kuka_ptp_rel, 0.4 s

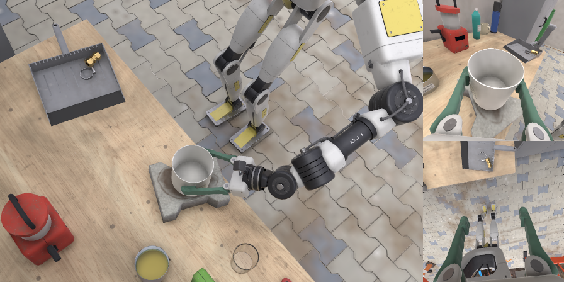R joints 162 21 -112 101 -80 46 164, 483 -172 429, 0 0 -100, 0 -100 0, 124. L joints 69 59 -54 74 -35 33 49, 697 382 146, 54 -76 -37, -82 -57 0, 108. Torso joints 517. Camera 1036 712 1254, -35 -30 -89, -77 63 9

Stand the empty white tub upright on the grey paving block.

L: PTP_REL {A1 -0.21, A2 -0.40, A3 -0.31, A4 -0.73, A5 0.18, A6 0.35, A7 -0.71}
L: GRIP(103.0)
